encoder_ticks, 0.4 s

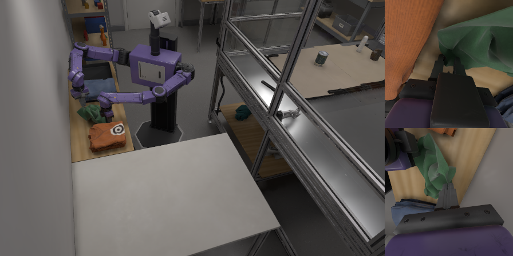R joints 123 53 65 90 72 112 -63, 537 -301 156, 0 0 -100, 86 -51 0, 2. L joints 81 -17 98 49 -65 -112 64, 502 -161 13, -2 -3 -100, -60 -80 3, 27. Torso joints 614. Base. Camera 1665 659 1329, -70 -15 -70, -28 96 7
3444,2648,2784,3074,2872,3321,1334,2,2973,1856,3167,2601,1305,775,2778,27,614,0,0,2048

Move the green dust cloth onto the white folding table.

3443,2647,2784,3072,2872,3321,1332,0,2972,1850,3163,2600,1304,779,2781,21,614,0,0,2048
